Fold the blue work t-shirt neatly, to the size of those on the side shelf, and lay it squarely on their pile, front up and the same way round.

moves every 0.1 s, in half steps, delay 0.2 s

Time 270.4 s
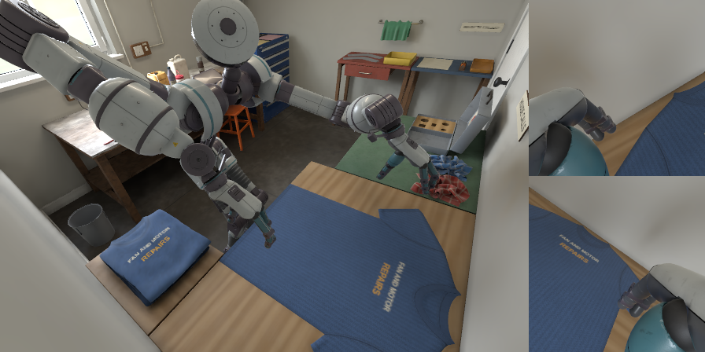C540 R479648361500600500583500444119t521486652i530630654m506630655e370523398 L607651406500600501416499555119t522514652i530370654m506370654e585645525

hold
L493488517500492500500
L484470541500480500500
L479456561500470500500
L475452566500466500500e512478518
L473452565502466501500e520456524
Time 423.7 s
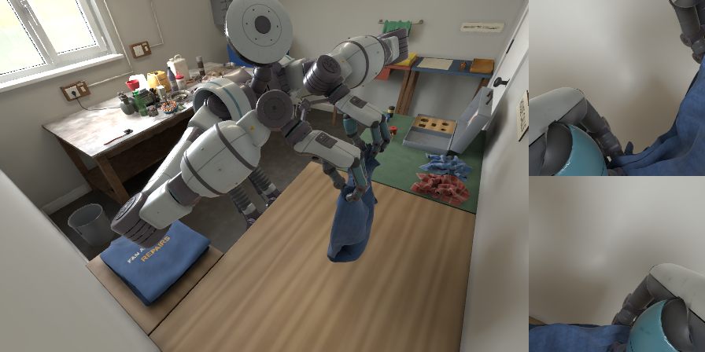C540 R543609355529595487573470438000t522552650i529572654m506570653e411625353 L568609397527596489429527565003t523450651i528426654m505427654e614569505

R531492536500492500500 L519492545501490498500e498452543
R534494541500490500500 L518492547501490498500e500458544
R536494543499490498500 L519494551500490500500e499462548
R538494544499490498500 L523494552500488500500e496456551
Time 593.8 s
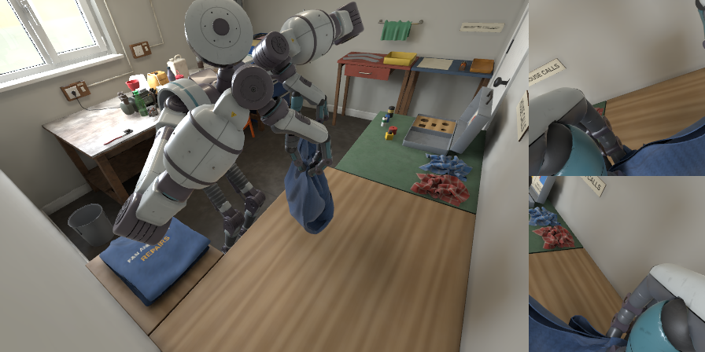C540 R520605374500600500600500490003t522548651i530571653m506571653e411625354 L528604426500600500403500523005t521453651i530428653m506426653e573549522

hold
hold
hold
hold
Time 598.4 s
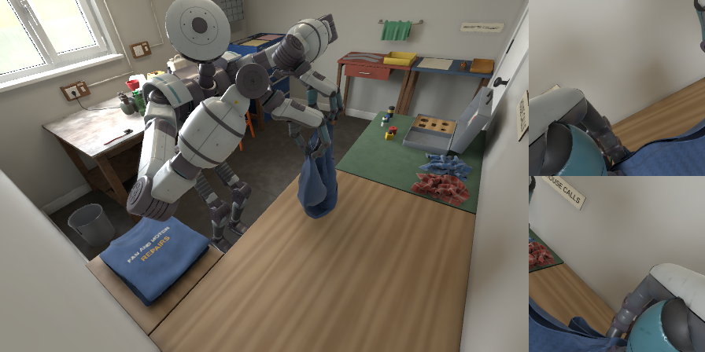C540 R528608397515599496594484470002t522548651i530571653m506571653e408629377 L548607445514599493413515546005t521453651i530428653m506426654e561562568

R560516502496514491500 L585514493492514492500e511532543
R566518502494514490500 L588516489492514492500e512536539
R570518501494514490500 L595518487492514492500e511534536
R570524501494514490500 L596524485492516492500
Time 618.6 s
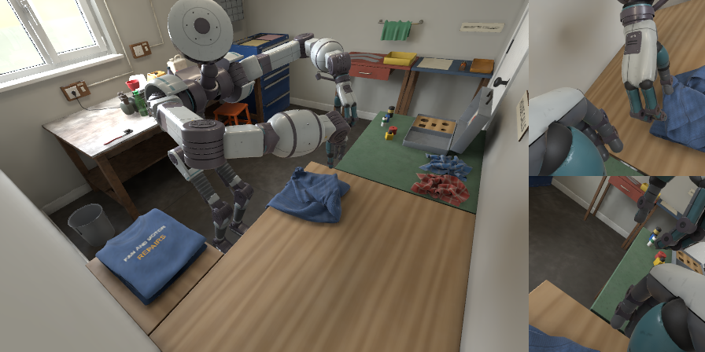C540 R563667464500600500553500585050t521523653i530593655m505593655e454592389 L580643505501600500469500595051t521477654i530406655m505407655e551591642

hold
hold
hold
R503506503
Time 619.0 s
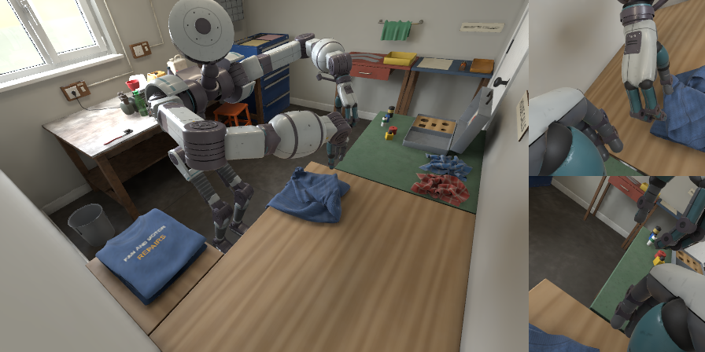C540 R563667463500600500553500585050t521523653i530593655m505593655e454592389 L581644505500600500469500595051t521477654i530406655m505407655e551591642

R504512507498498501500
R505518512495498503500
R506524514493498504500
R508532517493498504500
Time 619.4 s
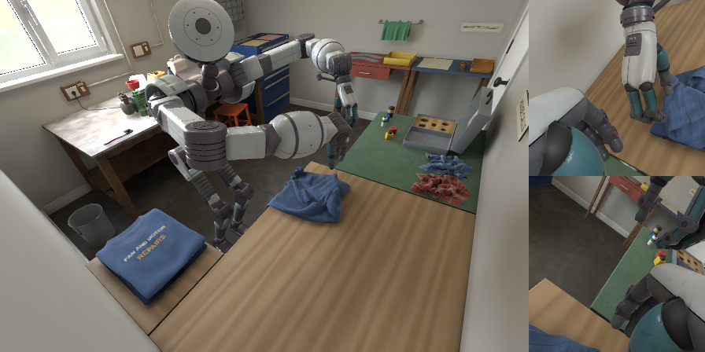C540 R564668464500600500552500585050t521523653i530593655m505593655e455593389 L581644505500600500469500595051t521477654i530406655m505407655e551591642

R509536519490496506500t500501500i500499500e531500523
R507540519490496506500m500499500e534498526
R507538519490496506500e532500526
R506542514493496504500e529508523
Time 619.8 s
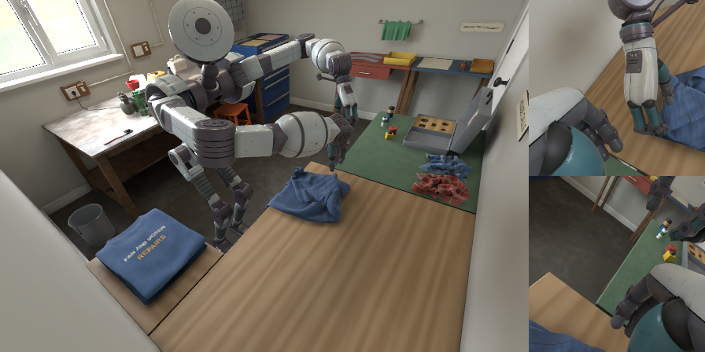C540 R565675467496600494550507586050t521523653i530593655m505593655e460593393 L581644505500600500469500595051t521477654i530406655m505407655e551591642

R507540512493496502500e524510519
R505542505e517512513
R501542504
R500536500
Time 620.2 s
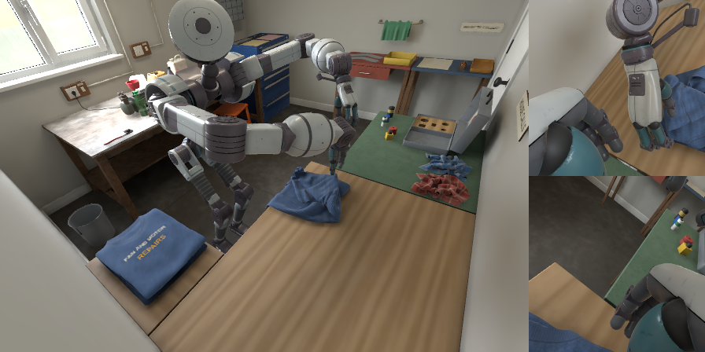C540 R567683470493599488548513587048t521523653i530592655m505592655e467594398 L581644505500600500469500595051t521477654i530406655m505407655e551591642

R498530499
R499524498
R500516500
R500508500
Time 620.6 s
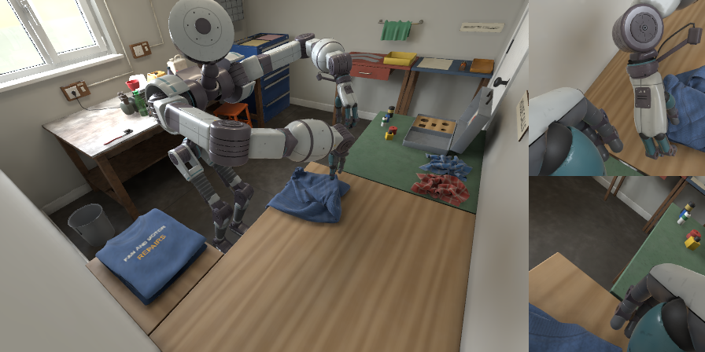C540 R567691470493599488547514587048t521523653i530592655m505592655e468598399 L581644505500600500469500595051t521477654i530406655m505407655e551591642

hold
hold
hold
R500504500493500504500
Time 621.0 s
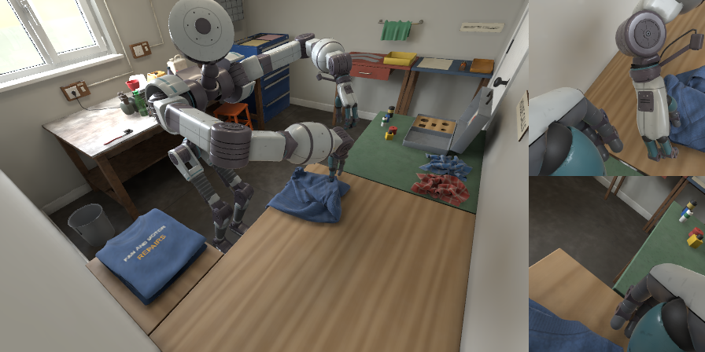C540 R567693470493599488547514587048t521523653i530592655m505592655e468600399 L581644505500600500469500595051t521477654i530406655m505407655e551591642

R502510501485500508500t500502500i500498500m500498500
R503510503481500509500m500499500e535466537
R502508501481500509500t500507499i500496499m500498499
R498504499486500506500t500502500i500497500m500497500
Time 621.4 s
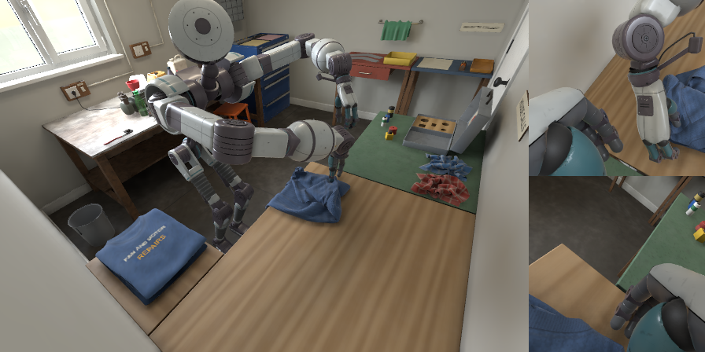C540 R566694470490598481547521586047t521524653i530591655m506591654e471598401 L581644505500600500469500595051t521477654i530406655m505407655e551591642

R495502495492500506500t500504500i500496500m500495500
R495500495495500503500t500503500i500497500
R498498493t500504500i500496500m500495500
R497498495t500504500i500496500m500495500
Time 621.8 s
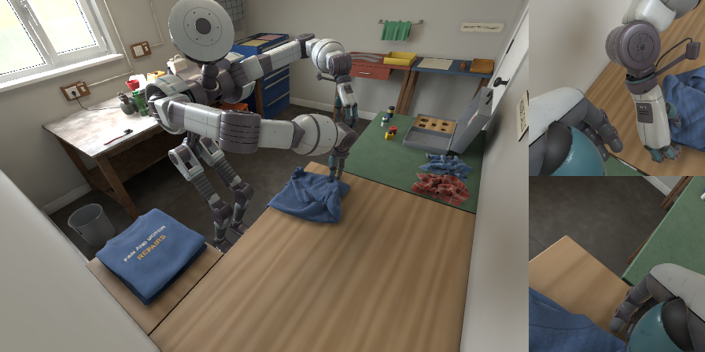C540 R566695469485595473546531584038t522529653i530587654m506587654e475593406 L581644505500600500469500595051t521477654i530406655m505407655e551591642

R497498495502500501500t500503500i500496500
Ri500499500m500499500
Rt500508498i500495499m500498499
R500500500t501513497i500492498m500496499
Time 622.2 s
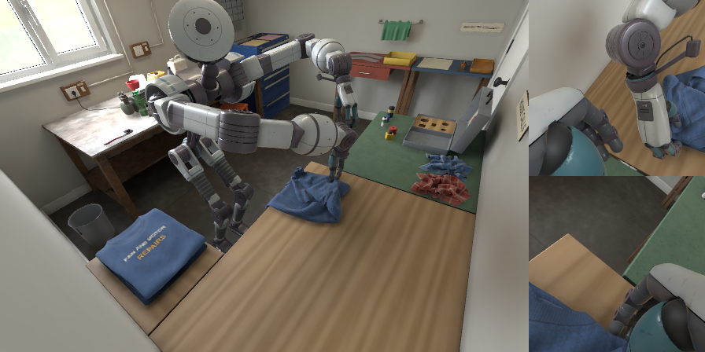C540 R565694468485595473546531583029t522533653i530582654m506582654e475593406 L581644505500600500469500595051t521477654i530406655m505407655e551591642

Rt501512497i500492498
Rm500497499
Rt500502500m500498500
Rt499498501i500501501m500499500
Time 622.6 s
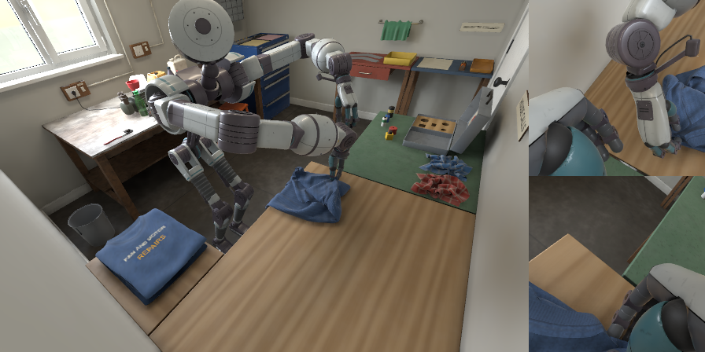C540 R565694468485595473545531584012t523545650i530575653m506578653e475593406 L581644505500600500469500595051t521477654i530406655m505407655e551591642

Rt499496502i500502501m500500501
Rt499496501i500502501
Rt500496501
Ri500501501
Rt500498501
Rt500498501
Ri500501500
R501500498502500499500
R499502496510500494500
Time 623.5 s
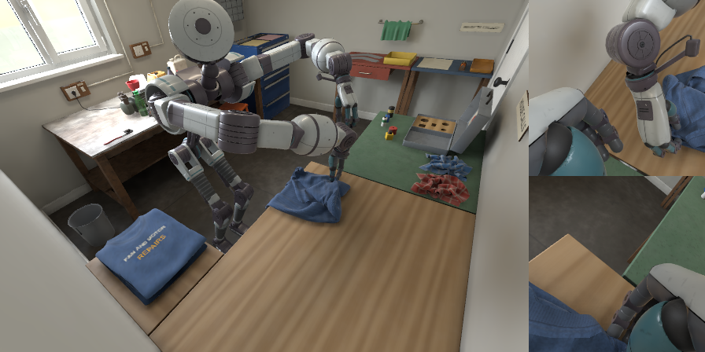C540 R565694468485595473545531584018t522539653i530577654m506578654e475593406 L581644505500600500469500595051t521477654i530406655m505407655e551591642

R498506493517500490500
R494508490520500489500t500499500
R495504488517500490500t500501500i500499500m500499500e464530465
R495502488512500493500t500503500e470520473
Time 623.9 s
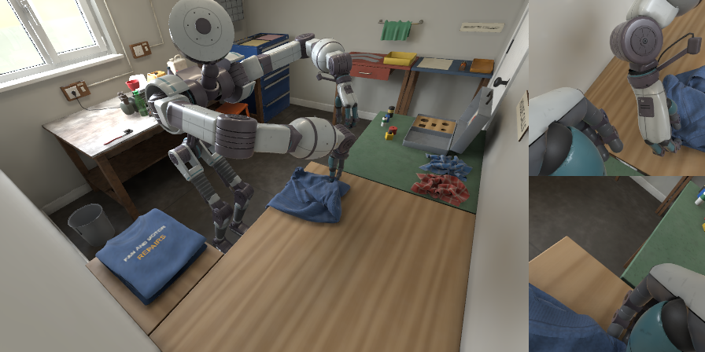C540 R565695468488597479546524585019t522539653i530578654m506578654e471596402 L581644505500600500469500595051t521477654i530406655m505407655e551591642

R496500491510500494500t500508499i500496499m500498500e480514482
R496500493507500498500t501512497i500492498m500497499e482514484
R496500493505500497500t501511497i500492498m500496499e485508487
Rt500508497i500494498m500496499
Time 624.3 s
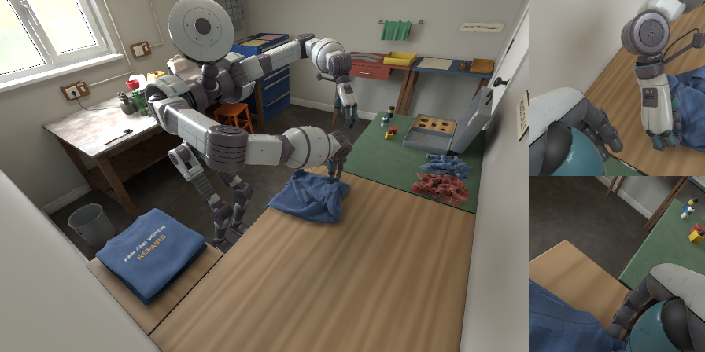C540 R565695466494599488547513587014t522542653i530577654m506577654e465601396 L581644505500600500469500595051t521477654i530406655m505407655e551591642

Rt500505498i500496499
hold
Rt500505499m500498499
Ri499496499
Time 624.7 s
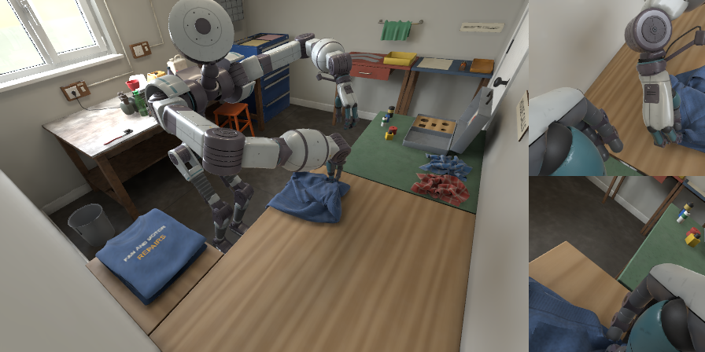C540 R564695465495599491548510587002t522550650i530571653m506573653e463602395 L581644505500600500469500595051t521477654i530406655m505407655e551591642

R501502498
Rt500506499i500495499m501497500
Rt500506498
Ri500494498
Rt500507498i500493498m500496499
hold
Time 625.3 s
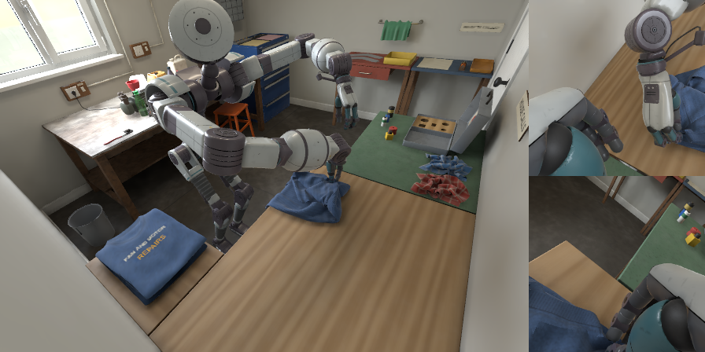C540 R564695465495599490548511587001t522550651i530571653m506572654e464602395 L581644505500600500469500595051t521477654i530406655m505407655e551591642

hold
R500492500t500508498
R500484500t500508497m500496498
R500472500t500509497
R500466500i499493498
R507458496502504499500
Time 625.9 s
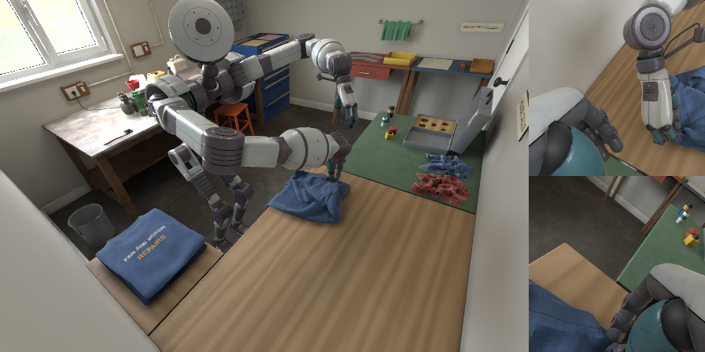C540 R564693465495599490548511587000t522550652i530570654m506571654e463601395 L581644505500600500469500595051t521477654i530406655m505407655e551591642

R517456492507508498500e493482496
R527456487509514496500i500493497e493482496
R532458484510518494500e490488493
R535466479510522494500
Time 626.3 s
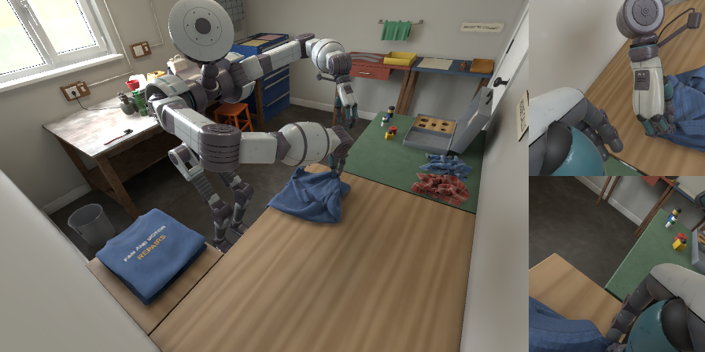C540 R566684464496600493551507586000t522550652i530570654m506570653e462598394 L581644505500600500469500595051t521477654i530406655m505407655e551591642

R539468478510522494500m500497499
R539472478508522494500
R536476477505522495500
R534480474503522497500e499482502
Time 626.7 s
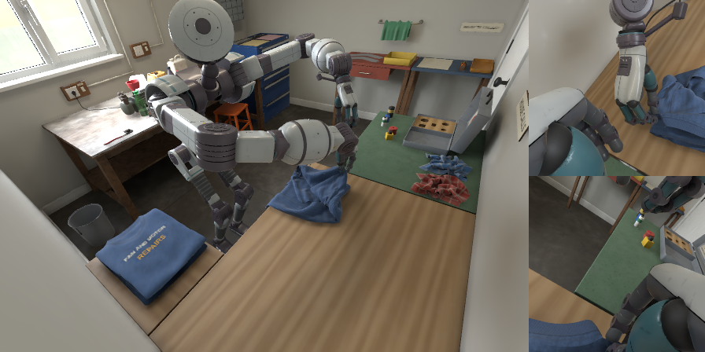C540 R574677460500600501563500577000t522550652i530570654m506570653e460596393 L581644505500600500469500595051t521477654i530406655m505407655e551591642

R532482474501520498500e503478505
R533484472500520500500e504476507
R530486473500520500500e508478508
R531486471498520499500e507472510 Le500500500
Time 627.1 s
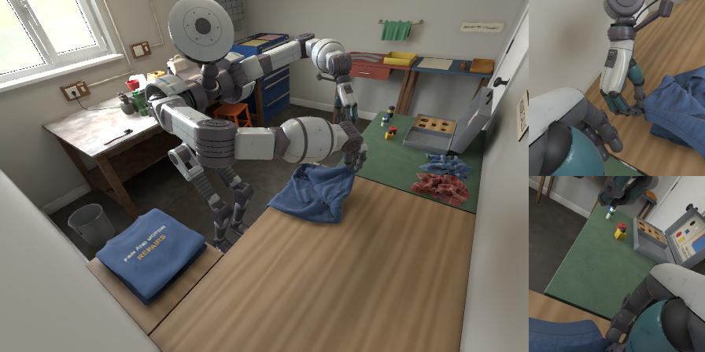C540 R581673455501600502575497567000t522550652i530570654m506569653e460594393 L581644505500600500469500595051t521477654i530406655m505407655e551591642

R527492470498520501500e509478511
R530484469498520501500e509470513
R523496471498520501500
R522492475498516499500
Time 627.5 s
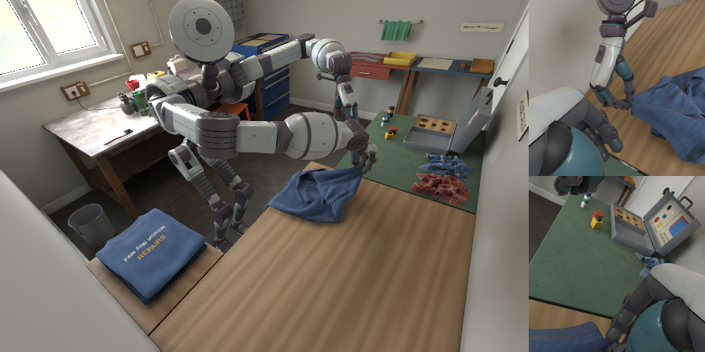C540 R587670448501600502583498555000t522550652i530570654m506569653e462589395 L581643505500600500469500595051t521477654i530406655m505407655e551591642

R519494476498514501500
R514498481498510501500
R510498488498508499500
hold
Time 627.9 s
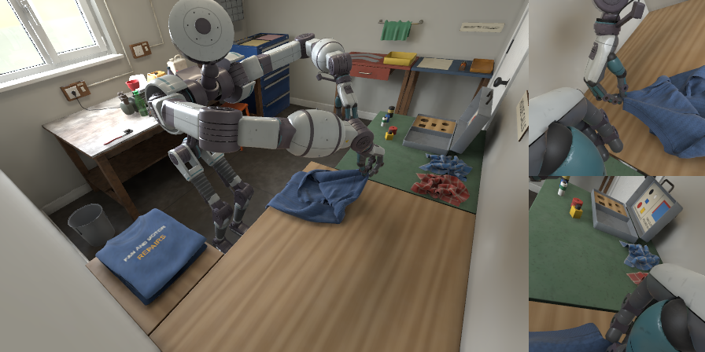C540 R591669443499600501589500545000t522550652i530570653m506569653e464586397 L581644505500600500469500595051t521477654i530406655m505407655e551591642

R502498499
hold
hold
hold
hold
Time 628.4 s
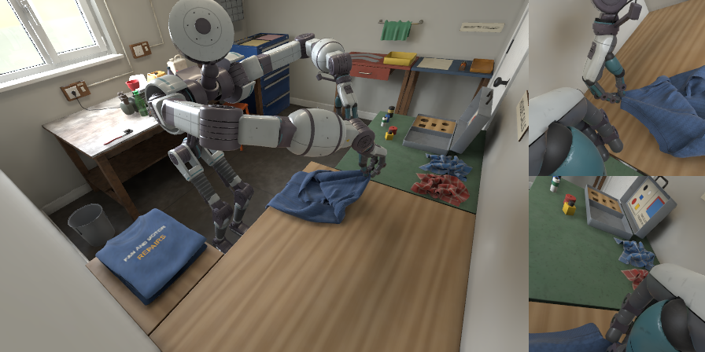C540 R592669442500600500590500543000t522550652i530570653m506569653e464585398 L581644505500600500469500595051t521477654i530406655m505407655e551591642

R501500498
R504498493500504500500 L501502496
R510496486500508500500 L505502491500498500500
R519494478500510500500 L506504485
R525494470500514500500e509490511 L510506480500498500500
R532492461500518500500e515490514 L511508474500496500500
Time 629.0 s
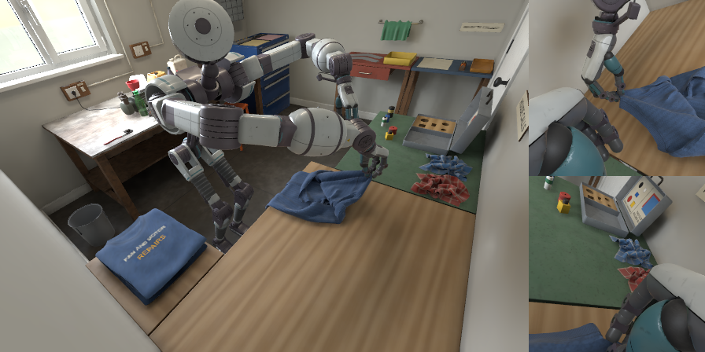C540 R593668440500600500592500540000t522550652i530570653m506569653e465584398 L581644504500600500468500595051t521477654i530406655m505407655e552591641

R538490455500522500500e516490517 L513510470500496500500
R537492450499524502500e521492521 L513510468500496500500
R537492450500524500500 L515508469500496500500
R535494450498522499500 L515510469500496500500
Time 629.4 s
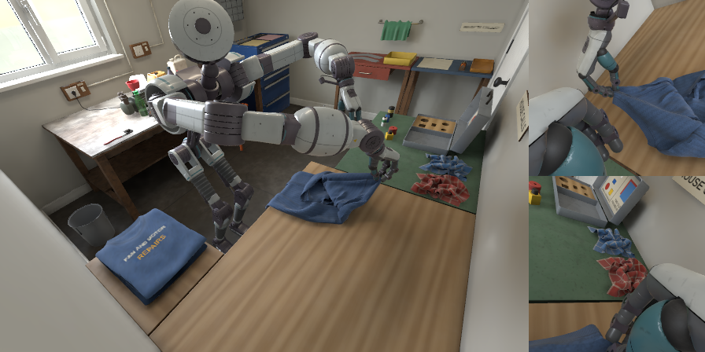C540 R600667431499600500596501527000t522550652i530570653m506569653e467583401 L583646498500600500466500594051t521477654i530406655m505407655e555589636

R531494448498522499500 L515508469498496499500
R529496448498522499500 L513508468498494499500
R526498445499524498500 L513510468
R522502444499524496500e505514504 L513510468500496500500e515490469
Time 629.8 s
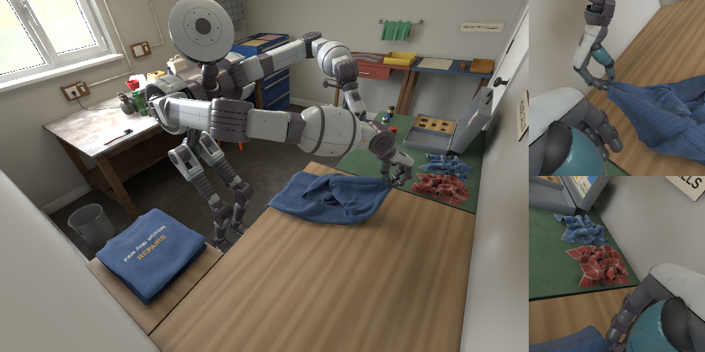C540 R607665421499600501599501511000t521550652i530570653m506569653e471583404 L587647492500600500463500593051t521477654i530406655m505407655e558588630

R520502443497522495500 L515508469501496498500e514486466
R516508442497522495500 L514508466501494498500
R512506441498522493500 L516508467
R509508440498520493500 L515510469500496500500
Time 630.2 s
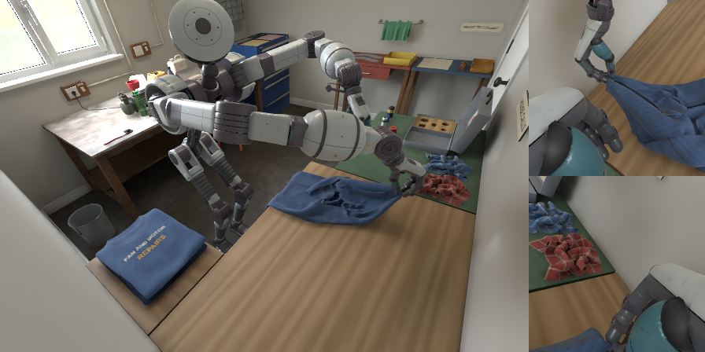C540 R611666409501600500600499495000t521550652i530570653m506569653e473585405 L589649485500600500460500592051t521477654i530406655m505407655e561586623

R507510438496520493500e494516490 L513508468498496499500e509500482
R507514438496520493500 L513510468498494499500e511494468
R503516437498522491500 L513510468500494500500
R501514436498522491500 L516508467
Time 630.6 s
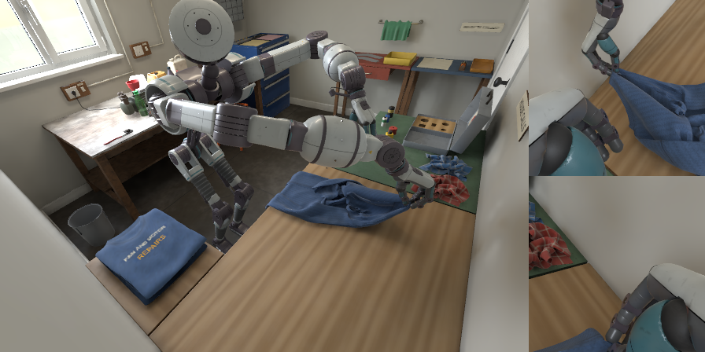C540 R613668396505600498598494480000t521550652i530570653m506569653e473587405 L592651478500600500457500590051t521477654i530406655m505407655e564586616

R499518435498520493500 L513512470500496500500
R502516442498518493500 L512508472
R501510452498516493500 L510504478500496500500
R499510466497512495500 L509504484
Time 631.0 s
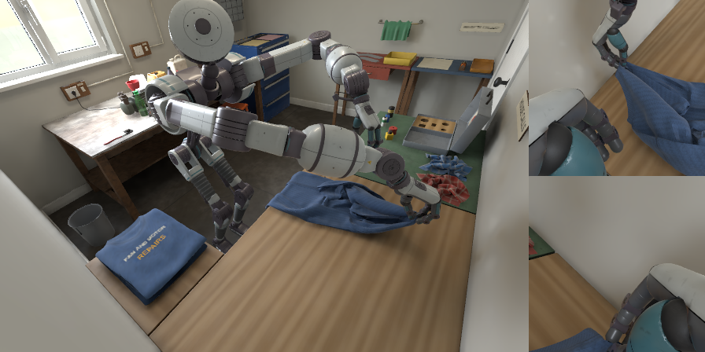C540 R613671383510599496593489466000t521550652i530570653m506569653e472590404 L595653472499600500454500589051t521477654i530406655m505407655e566585609

R499506475499508498500 L505502489
L502502494
R501500496498502499500
R500500500
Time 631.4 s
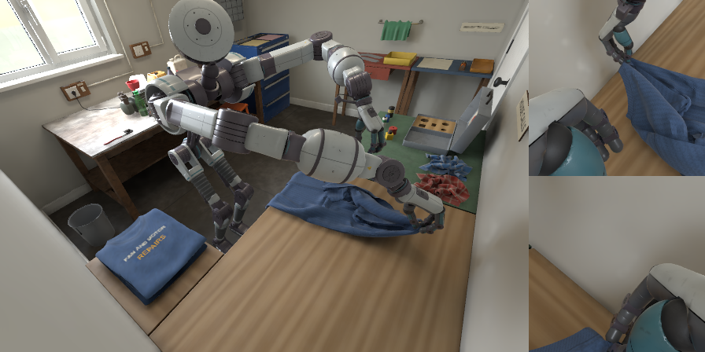C540 R613673376513599495590486459000t521550652i530570653m506569653e472591404 L596654468499600500453499588051t521477654i530406655m505407655e568585605

L500500500
hold
hold
hold
hold
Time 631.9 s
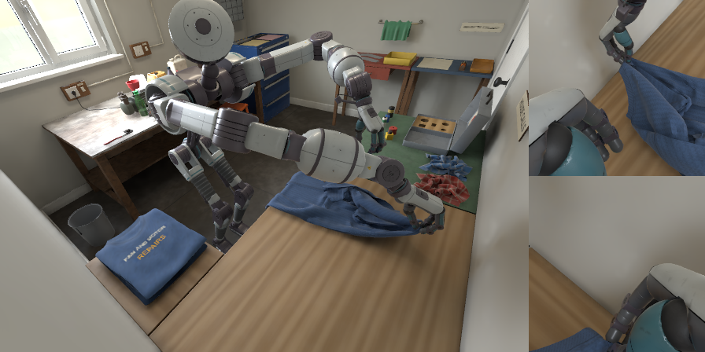C540 R613673376513599494590486458000t521550652i530570653m506569653e473591404 L596654468499600500453500588051t521477654i530406655m505407655e568585605

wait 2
R501502496 L504502495500496500500i500501500
R501506490501502498500 L506506487500494500500
R502512484499504498500e499520496 L510512478500490500500
R502518478499506498500 L513516468500486500500m500501500
R503522474499508496500 L517520461501484498500
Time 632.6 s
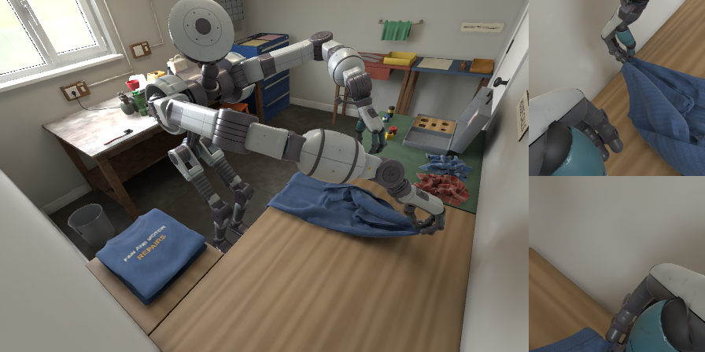C540 R613673376513599494590486458000t521550652i530570653m506569653e473592404 L597654467499600500451500587050t521477654i530407655m505407655e568585603

R502524469497510495500 L519524455501482498500t500499500i500501500e511498447
R502528469497510495500e504526501 L521526454500480500500e510496443
R502526471497510495500e501536496 L522524452500478500500
R499530473497508495500 L521526454501478498500
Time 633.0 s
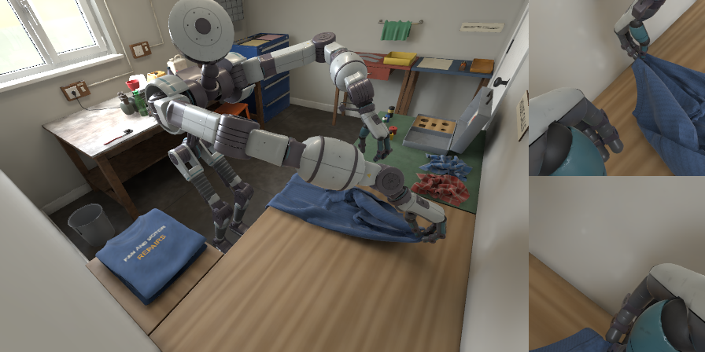C540 R614677370515599492587483453000t521550652i530570653m506569653e473596404 L600658460500600500442500581050t521477654i530407655m505407655e570585594

R501530473495508495500 L522522452499480498500m500501500
R499532475495508495500 L521524454499480498500
R497534481497508495500 L521524454501480498500
R497534481497508495500 L522524452501478498500e502506434
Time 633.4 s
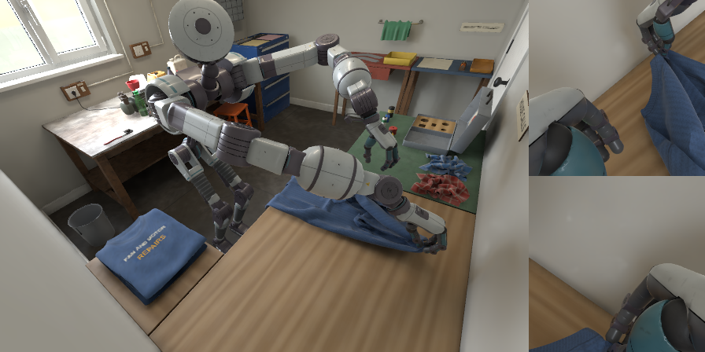C540 R614683364518598489583479449000t521550652i530570653m506569653e473602403 L604663450499600500430499571048t521477654i530408655m505408655e571585582

R497534481497508497500e500536500 L520524452500480500500t500499500i500501500e500506434
R497534482497506497500 L518522459501482498500
R498528485499504498500 L516518467501486498500
R498518491499504498500 L511512474499488498500
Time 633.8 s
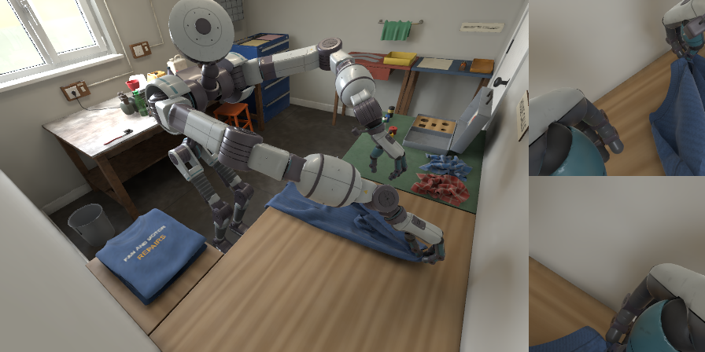C540 R613690360520597486580476444000t521550652i530570653m506569653e474608404 L608668440499600500420499560048t521477654i530408655m506408655e572587568

R497512495 L509508484498492499500
R499506498 L503504490
hold
L500500500501500498500
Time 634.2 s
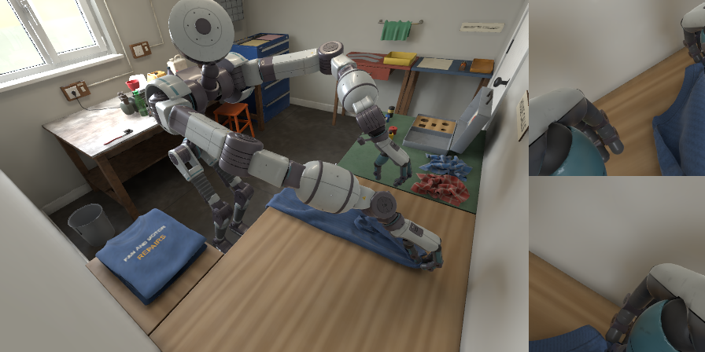C540 R613694358521597485578474442000t521550652i530570653m506569653e474612404 L611671434499600500415500553047t522476654i530409655m506408655e571589560

hold
L500500500
hold
hold
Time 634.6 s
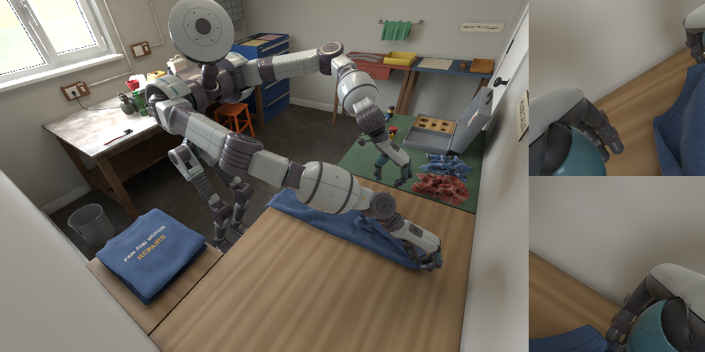C540 R612695358521597485578474442000t521550652i530570653m506569653e474612404 L611671434500600500415500553047t522476654i530409655m506408655e571589560

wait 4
R503512497501500502500
R503522497505500505500
R505522497504500507500t501504499i500496499m501500500
R505510495503500505500t501498500i500500501m500502500
R508500494503500503500t500489502i500507501m500507501
